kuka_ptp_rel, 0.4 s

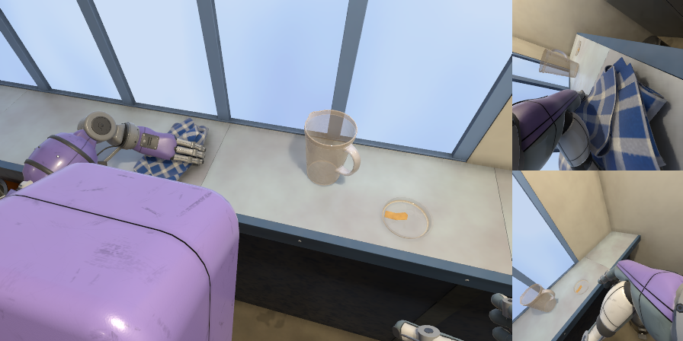R joints 134 46 -56 118 103 -91 119, 351 -39 342, 1 75 -66, 93 -25 -27, 96, tips 15 -12 123, 21 106 124, 4 106 125, -13 107 122. L joints 123 130 -97 96 116 -62 -97, 231 623 0, 40 37 -84, -71 71 -3, 96, tips 14 34 109, 21 -126 110, 4 -127 111, -12 -126 109. Torso joints 499. Camera 160 -31 677, 27 57 -78, 87 -48 -5

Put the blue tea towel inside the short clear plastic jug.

L: PTP_REL {A1 -0.12, A2 -0.34, A3 0.47, A4 -0.39, A5 0.11, A6 -0.36, A7 0.11}
L: SET_thumb({thumb_x 0.3, thumb_y -1.9, thumb_z 1.3})
L: SET_index({index_x 0.7, index_y 4.2, index_z 3.6})
L: SET_middle({middle_x 0.0, middle_y 4.4, middle_z 4.4})
L: SET_ring({ring_x 0.1, ring_y 6.2, ring_z 4.1})
